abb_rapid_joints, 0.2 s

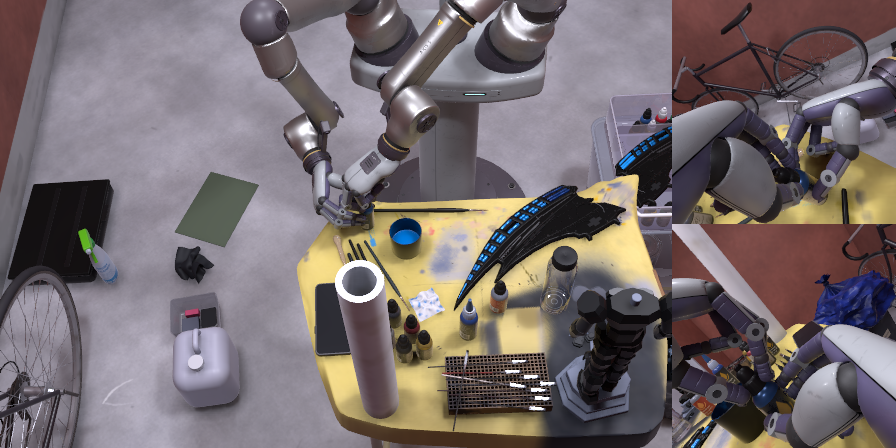R joints 11 52 134 -39 -74 58, 548 -122 49, 31 92 -25, 95 -30 5, 23, tips 16 31 137, 24 71 139, 6 70 138, -11 28 71. L joints -34 49 93 -17 14 -7, 548 -111 92, 2 0 -100, -61 79 -1, 14, tips 19 -37 136, 24 -68 138, 5 -68 137, -11 -28 70. Camera 1478 159 1423, -53 -20 -82, -19 98 -11
T_ROB_R: MoveAbsJ [10.6,51.7,133.6,-38.9,-73.8,57.6], vmax, fine, tool0;
T_ROB_R: g_MoveTo 23.1;
T_ROB_R: Set_thumb [16.4,30.6,136.6];
T_ROB_R: Set_index [24.2,70.7,138.7];
T_ROB_R: Set_middle [5.5,69.7,138.4];
T_ROB_R: Set_ring [-11.0,28.0,70.6];
T_ROB_L: MoveAbsJ [-34.3,49.4,92.5,-16.7,14.3,-7.3], vmax, fine, tool0;
T_ROB_L: g_MoveTo 14.4;
T_ROB_L: Set_thumb [18.9,-36.9,136.3];
T_ROB_L: Set_index [23.9,-68.0,137.9];
T_ROB_L: Set_middle [5.5,-67.6,137.3];
T_ROB_L: Set_ring [-11.0,-27.8,70.1];

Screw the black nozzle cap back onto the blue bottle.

T_ROB_R: MoveAbsJ [10.9,51.8,133.5,-39.2,-73.7,57.5], vmax, fine, tool0;
T_ROB_R: g_MoveTo 8.5;
T_ROB_R: Set_thumb [18.9,69.6,120.6];
T_ROB_R: Set_index [22.2,47.5,129.5];
T_ROB_R: Set_middle [5.5,49.8,128.2];
T_ROB_R: Set_ring [-11.0,28.2,70.5];
T_ROB_L: MoveAbsJ [-33.2,51.0,84.6,1.7,22.8,-32.2], vmax, fine, tool0;
T_ROB_L: g_MoveTo 0.0;
T_ROB_L: Set_thumb [16.9,-64.9,124.3];
T_ROB_L: Set_index [22.9,-51.0,131.9];
T_ROB_L: Set_middle [5.5,-52.6,130.3];
T_ROB_L: Set_ring [-10.9,-27.9,70.6];
